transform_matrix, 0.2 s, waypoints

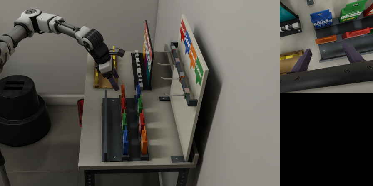R 722 106 127, 43 0 -90, 0 -100 0, 80. Base. Camera 677 -1064 971, 10 79 -61, 99 -8 6
matrix: 0.904 0.000 0.427 0.722 0.001 -1.000 -0.004 0.106 0.427 0.004 -0.904 0.127; gripper: 0.080
base: 0.000 0.000 0.000

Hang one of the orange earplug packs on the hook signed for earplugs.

matrix: 0.905 -0.001 0.426 0.722 0.001 -1.000 -0.004 0.105 0.426 0.004 -0.905 0.125
